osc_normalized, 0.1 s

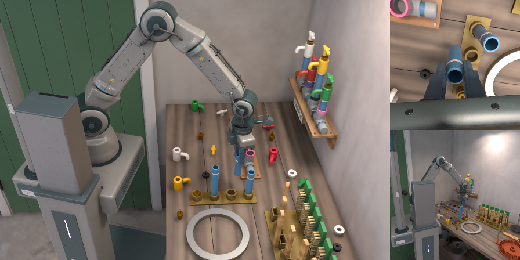R 140 -481 918, -1 -1 -100, -86 -51 1, 22. Base. Camera -893 -564 1898, 75 17 -64, 23 -97 1

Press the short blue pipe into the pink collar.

[0.119, -0.030, 0.025, -0.001, 0.001, -0.089, 0.99, 0.000, 0.000, 0.000]
